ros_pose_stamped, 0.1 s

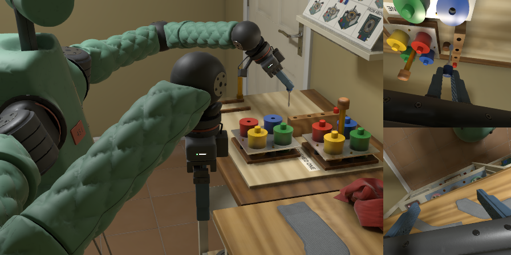R 447 -424 1125, 0 0 -100, 0 100 0, 110. L 738 321 1042, 64 1 -76, -2 100 0, 17. Base. Camera 437 -1180 1603, 0 91 -42, 100 -1 -4
right_pose: {position: {x: 0.4471, y: -0.4241, z: 1.1250}, orientation: {x: 0.000, y: -1.000, z: 0.000, w: 0.001}}
right_gripper: {position: 0.1100}
left_pose: {position: {x: 0.7378, y: 0.3212, z: 1.0416}, orientation: {x: -0.008, y: 0.939, z: 0.002, w: 0.343}}
left_gripper: {position: 0.0169}
base: {forward: 0.0000, left: 0.0000, turn_left: 0.000}

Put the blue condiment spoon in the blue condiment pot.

right_pose: {position: {x: 0.4471, y: -0.4242, z: 1.1243}, orientation: {x: 0.000, y: -1.000, z: 0.000, w: 0.001}}
left_pose: {position: {x: 0.6971, y: 0.3079, z: 1.0320}, orientation: {x: -0.007, y: 0.940, z: 0.001, w: 0.340}}
left_gripper: {position: 0.0090}
